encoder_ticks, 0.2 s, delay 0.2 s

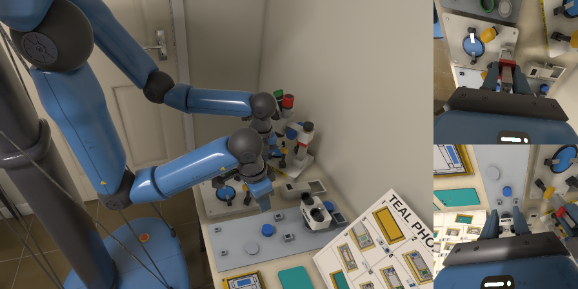R joints 18 -3 122 5 -105 -16, 434 -310 183, 26 0 -97, 0 100 0, 31. L joints -40 35 62 0 -96 -57, 509 -139 139, 0 0 -100, 99 -12 0, 31. Torso joints 727. Base. Camera 160 -731 801, 26 72 -65, 94 -35 -1
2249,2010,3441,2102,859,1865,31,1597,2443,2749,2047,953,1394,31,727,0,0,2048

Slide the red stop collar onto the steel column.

2251,2011,3440,2102,858,1864,31,1597,2444,2744,2047,956,1394,46,726,0,0,2048
